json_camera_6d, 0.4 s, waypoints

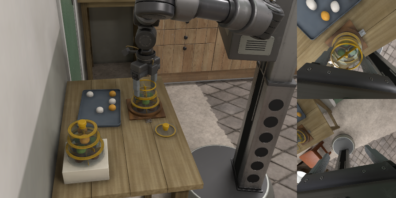R 107 -447 1328, -2 84 55, 9 -54 83, 110. L -12 -39 1138, -2 84 55, 68 -39 62, 81. Base. Camera 687, 2 -84 -55
{"right": {"position": [0.107, -0.447, 1.328], "rotation": [-0.996, -0.067, 0.060, 0.087, -0.544, 0.835], "gripper": 0.110}, "left": {"position": [-0.012, -0.039, 1.138], "rotation": [-0.737, -0.383, 0.557, 0.676, -0.391, 0.625], "gripper": 0.081}, "base": [0.000, 0.000, 0.000]}

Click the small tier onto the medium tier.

{"right": {"position": [0.107, -0.447, 1.329], "rotation": [-0.996, -0.067, 0.060, 0.087, -0.544, 0.835], "gripper": 0.110}, "left": {"position": [-0.012, -0.028, 1.146], "rotation": [-0.736, -0.383, 0.558, 0.676, -0.391, 0.624], "gripper": 0.078}, "base": [0.000, 0.000, 0.000]}
